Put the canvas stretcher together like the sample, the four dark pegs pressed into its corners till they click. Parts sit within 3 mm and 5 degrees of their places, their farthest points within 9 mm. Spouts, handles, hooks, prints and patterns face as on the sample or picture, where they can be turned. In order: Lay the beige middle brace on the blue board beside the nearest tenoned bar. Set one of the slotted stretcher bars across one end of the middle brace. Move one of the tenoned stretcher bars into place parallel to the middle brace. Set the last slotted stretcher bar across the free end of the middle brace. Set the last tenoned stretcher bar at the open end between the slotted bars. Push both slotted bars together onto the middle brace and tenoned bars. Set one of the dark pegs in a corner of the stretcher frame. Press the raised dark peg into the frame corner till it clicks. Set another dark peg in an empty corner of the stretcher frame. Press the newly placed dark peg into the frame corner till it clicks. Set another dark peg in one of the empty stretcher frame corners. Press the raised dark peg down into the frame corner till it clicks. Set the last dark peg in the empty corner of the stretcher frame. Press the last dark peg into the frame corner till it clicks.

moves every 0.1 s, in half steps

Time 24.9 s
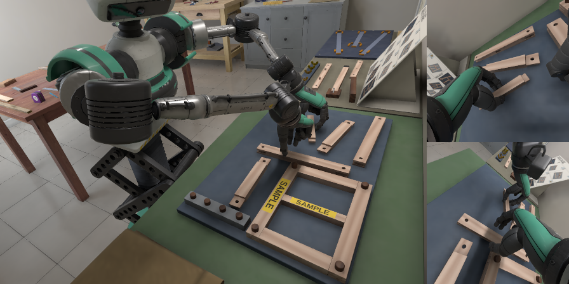C534 R538615400499600499558501582041t515519624i524575626m506575625r490540566l478539560e457543340 L565621435500600501403500526014t515469624i523440625m506440625r490458556l478458551e525558524

R502512501501498498500
hold
hold
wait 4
R500498500
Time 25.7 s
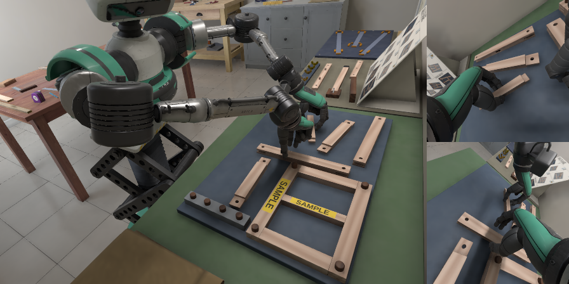C534 R538616400499600500557500582041t515519624i524575626m506575625r490540566l478539560e457544340 L565621435500600501403500526014t515469624i523440625m506440625r490458556l478458551e525558524

hold
hold
R500508500 Lt501486496i500508498m500507498
R502518501 Lt500501500i500501500m500501500
R502524501 Li500499500m500499500
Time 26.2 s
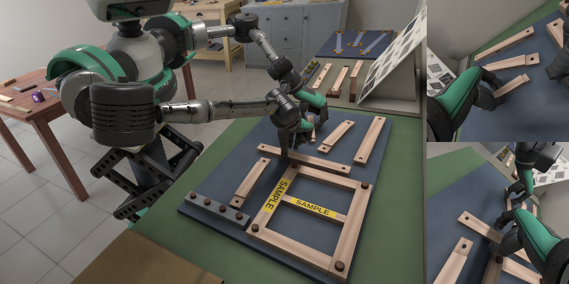C534 R538618400499600500557500582041t515519624i524575626m506575625r490540566l478539560e458544341 L565621435500600501403500526016t515470624i524439626m506439626r490458556l478458551e525558524

R502522501499502497500 L500496500t500501500i499498500m500498500
R500514500 L500486500t500501500i499497500m500498500
R498506499500500500500 L501470498500502500500t500502500i500497500m500497500
R498500499 L513452494500508500500t500507500i500492500m500492500r500500503l500501503
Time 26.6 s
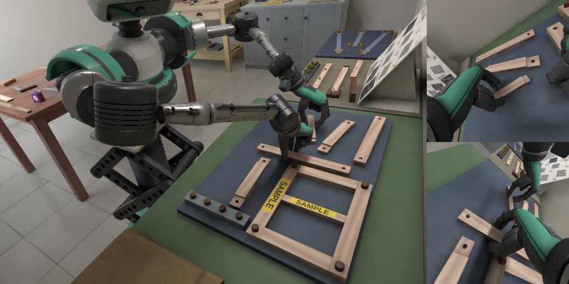C534 R539621400500600500558500582041t515519624i524575626m506575625r490540566l478539560e459544341 L566618434500600501404500527022t515473624i523436626m506436625r490458556l478458551e525557524

L530442488500514500500t500509500i501489500m500489500r500501504
L558456476500518500500r500502508l501502506
L580476463500522500500l500501503
L592492459500524500500l500500503
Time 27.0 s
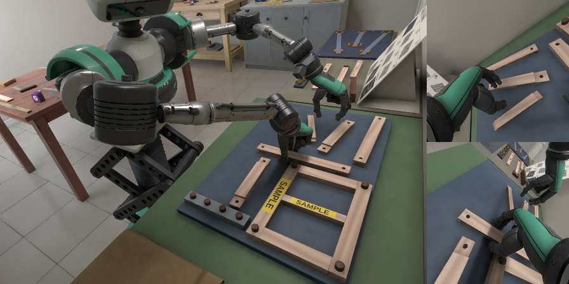C534 R539621400500600500558500582041t515519624i524575626m506575625r490540566l478539560e459544341 L579610429500600501408499540040t515481624i523425626m506426626r490460564l478460556e526555520

L594496458498526499500r500500502l500500502e515502439
L596500459498524499500r500500502e513504431
L593502460499524497500
L585510462499522497500l501500501
